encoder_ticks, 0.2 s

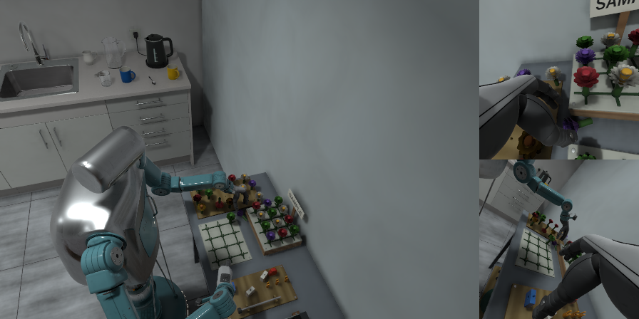R joints 28 49 -30 105 94 -66 -53, 412 -186 193, 5 25 -97, 19 95 26, 96, tips 15 -12 123, 21 106 124, 4 106 125. L joints 18 11 -5 89 4 -70 60, 536 268 67, 17 -40 -90, -69 -70 18, 55, tips 15 -12 125, 21 -81 125, 4 -82 125. Torso joints 428. Base. Camera 343 -749 1424, 11 70 -70, 99 -9 6
2364,2606,1712,3242,3122,1299,1446,96,15,-12,123,21,106,124,4,106,125,2250,2177,1996,3060,2092,1254,2732,55,15,-12,125,21,-81,125,4,-82,125,428,0,0,2048

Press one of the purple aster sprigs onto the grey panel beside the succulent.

2364,2606,1712,3242,3122,1299,1446,96,15,-12,123,21,106,124,4,106,125,2248,2176,1995,3056,2090,1262,2732,54,15,-11,125,21,-81,126,4,-82,125,428,0,0,2048
